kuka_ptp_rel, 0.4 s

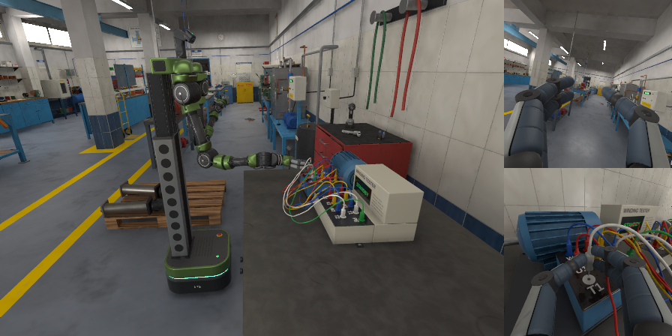R joints 25 8 92 64 -37 23, 701 -467 1061, 84 -54 -5, -53 -84 12, 5, tips 0 -9 144, 12 12 146, -12 13 146. L joints 70 -8 136 -141 18 -134, 205 691 1328, -18 89 42, 98 15 11, 40, tips 0 29 146, 12 -28 147, -12 -28 146. Torso joints 682. Base. Camera 336 -1722 1531, 5 94 -35, 100 -7 -3

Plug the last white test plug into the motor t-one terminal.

R: PTP_REL {A1 -0.04, A2 -0.10, A3 -1.77, A4 1.53, A5 0.80, A6 -2.37}
R: GRIP(0.0)
R: SET_thumb({thumb_x 0.0, thumb_y 0.9, thumb_z -0.8})
R: SET_middle({middle_x 0.0, middle_y -0.9, middle_z -0.5})
L: GRIP(39.9)
